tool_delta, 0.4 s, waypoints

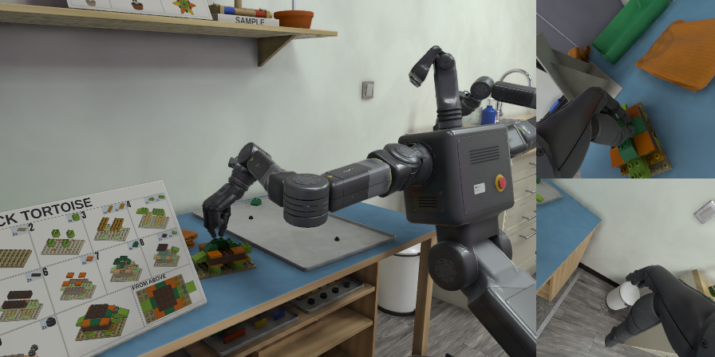R 677 251 1691, 0 100 0, -58 0 81, 96, tips 15 -12 123, 21 106 124, 4 106 125, -13 107 122, -28 104 102. L -136 424 1158, 0 100 0, 88 0 47, 0, tips 15 -38 125, 16 -57 126, 6 -44 74, -10 -40 66, -22 -39 60. Base. Camera 1254, 0 23 97, 100 0 0

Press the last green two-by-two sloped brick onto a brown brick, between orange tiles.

R500499500 L524520480500500506506t500509500i499493500m500501500l500500500 B500500500
